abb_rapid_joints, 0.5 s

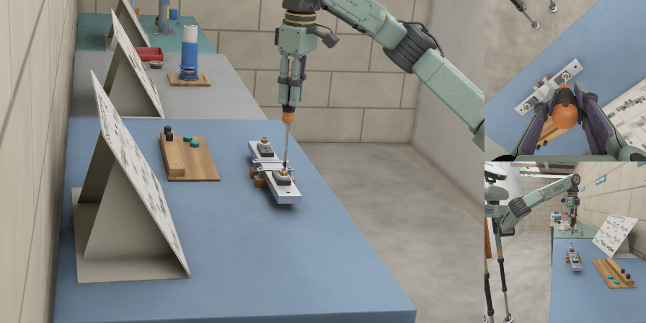R joints 62 115 -67 80 -66 115 -112, 700 -136 239, 0 0 -100, 63 78 0, 30. Torso joints 583. Base. Camera 1107 1438 681, -18 -92 -35, -98 17 7
MoveAbsJ [61.7,115.4,-66.6,80.4,-66.1,115.1,-111.6], vmax, fine, tool0;
g_MoveTo 30.5;
Set_torso [582.8];
Set_base [0.0,0.0,0.0];

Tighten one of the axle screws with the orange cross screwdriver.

MoveAbsJ [61.8,114.6,-66.7,81.2,-66.7,114.8,-113.7], vmax, fine, tool0;
g_MoveTo 0.0;
Set_base [0.1,-0.2,0.0];
